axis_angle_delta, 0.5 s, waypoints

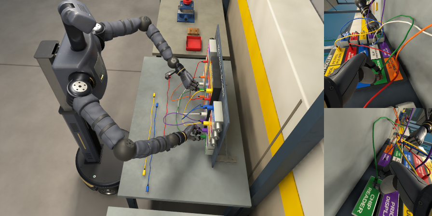R 661 -224 75, 90 -7 -44, 5 100 -6, 4, tips 17 34 124, 16 61 126, 6 45 63, -10 43 56, -22 42 51. L 662 77 142, 81 -8 -58, 2 99 -12, 0, tips 13 -37 126, 17 -52 126, 7 -44 64, -10 -43 57, -22 -42 52. Base. Camera 435 -960 1260, 0 62 -78, 100 -1 0

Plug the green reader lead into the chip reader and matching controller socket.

right position: 0.5 -0.1 0.1; rotation: -0.02 -0.69 -0.72 0.3; gripper: 0.0; thumb: 0.2 3.5 -1.7; index: 0.7 -3.6 -1.9; middle: 0.0 0.0 0.0; ring: -0.1 0.0 0.0; little: 0.0 0.0 0.0
left position: 0.7 0.1 -0.1; gripper: 0.0; thumb: 0.2 -1.9 -0.6; index: 0.3 1.8 -0.7; middle: 0.0 0.0 0.0; ring: 0.0 0.0 0.0; little: 0.0 0.1 0.0
base: 0.0 0.0 0.0
